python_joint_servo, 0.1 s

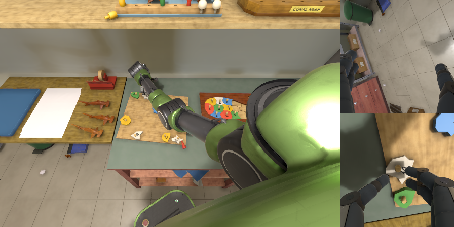R joints 0 44 47 -29 -62 -132, 763 -272 63, -1 0 -100, -75 66 0, 26, tips 0 -22 146, 12 21 147, -12 21 147. L joints 85 -12 113 0 -108 -64, 189 526 2, 59 14 -80, -72 -36 -60, 126, tips 0 75 145, 12 -74 147, -12 -74 147. Torso joints 625. Base. Head -32 56. Camera 94 -37 819, 47 -30 -83, -53 -85 0
right.servo_j([0.007, 0.766, 0.812, -0.503, -1.076, -2.300])
right.gripper.move(0.026)
right.move_thumb(0.000, -0.022, 0.146)
right.move_index(0.012, 0.021, 0.147)
right.move_middle(-0.012, 0.021, 0.147)
left.servo_j([1.487, -0.213, 1.980, 0.002, -1.892, -1.113])
left.gripper.move(0.126)
left.move_thumb(0.000, 0.075, 0.145)
left.move_index(0.012, -0.074, 0.147)
left.move_middle(-0.012, -0.074, 0.147)
torso.move(0.625)
base.move(0.000, 0.000, 0.000)
head.move(-0.557, 0.977)

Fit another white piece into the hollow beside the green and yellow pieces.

right.servo_j([0.008, 0.762, 0.818, -0.499, -1.073, -2.300])
right.move_index(0.012, 0.022, 0.147)
